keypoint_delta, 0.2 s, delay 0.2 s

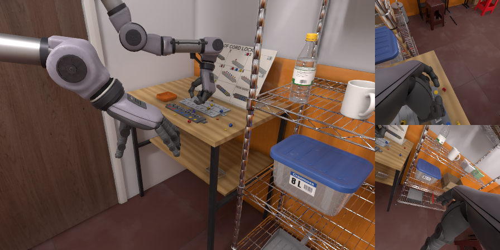R -92 286 447, 0 100 0, 97 0 25, 96, tips 15 -12 123, 26 105 124, 5 106 125, -16 106 122, -40 102 103. L 20 375 965, -59 80 9, -52 -47 72, 9, tips 15 -29 108, 22 -64 109, 5 -44 74, -11 -40 66, -27 -37 59. Base. Camera 1273, 0 45 89, 100 1 0

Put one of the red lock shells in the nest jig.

R500500500t500500500i500500500r500500500 L467505483563535521544521507t500499500i500500500m500500500r500500501l500500500 B500500500
